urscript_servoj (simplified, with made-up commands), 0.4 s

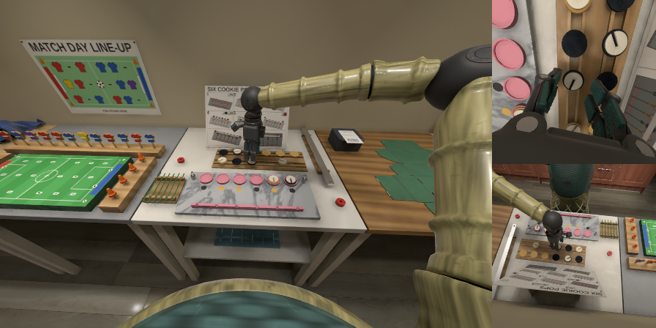R joints 119 25 65 102 -66 -74 -8, 711 1 68, 0 -1 -100, 97 -26 1, 52. Torso joints 466. Camera 134 3 503, 75 3 -66, 4 -100 0
servoj([2.0811, 0.4414, 1.1262, 1.7808, -1.1565, -1.2968, -0.1332])
rq_move(136)
set_torso([0.466])

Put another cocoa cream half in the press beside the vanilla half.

servoj([2.0695, 0.4388, 1.1065, 1.7922, -1.1738, -1.2675, -0.1241])
